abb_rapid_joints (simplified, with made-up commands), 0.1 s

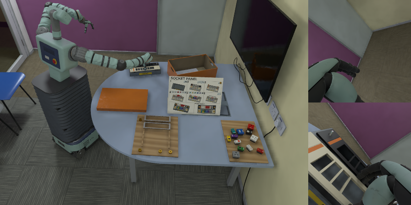R joints 49 60 -34 50 124 -72 -43, 588 -450 59, 0 0 -100, 72 70 0, 50, tips 13 7 104, 20 70 105, 6 70 105. L joints 115 64 -79 125 107 -99 119, 460 100 333, 0 0 -100, -100 0 0, 81, tips 13 10 103, 18 -89 104, 3 -89 105. Torso joints 219. Base. Camera -948 -1622 1419, 60 41 -68, 58 -82 2
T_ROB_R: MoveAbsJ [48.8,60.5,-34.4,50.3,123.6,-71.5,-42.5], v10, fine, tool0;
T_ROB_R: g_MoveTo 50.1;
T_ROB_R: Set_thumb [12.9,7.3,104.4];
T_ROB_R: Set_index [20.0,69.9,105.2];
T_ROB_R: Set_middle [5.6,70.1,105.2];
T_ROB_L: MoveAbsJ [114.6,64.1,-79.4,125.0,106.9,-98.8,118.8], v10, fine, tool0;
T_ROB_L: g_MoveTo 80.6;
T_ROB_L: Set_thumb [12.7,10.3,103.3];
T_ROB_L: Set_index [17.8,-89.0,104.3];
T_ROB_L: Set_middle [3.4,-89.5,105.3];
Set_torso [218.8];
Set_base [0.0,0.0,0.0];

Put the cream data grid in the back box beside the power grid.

T_ROB_R: MoveAbsJ [48.6,59.7,-34.4,49.5,123.2,-71.0,-43.4], v50, fine, tool0;
T_ROB_R: g_MoveTo 35.2;
T_ROB_R: Set_thumb [15.5,35.4,99.3];
T_ROB_R: Set_index [18.8,54.7,103.3];
T_ROB_R: Set_middle [5.1,55.6,102.1];
T_ROB_L: MoveAbsJ [114.6,64.2,-79.4,125.0,107.0,-98.8,118.8], v10, fine, tool0;
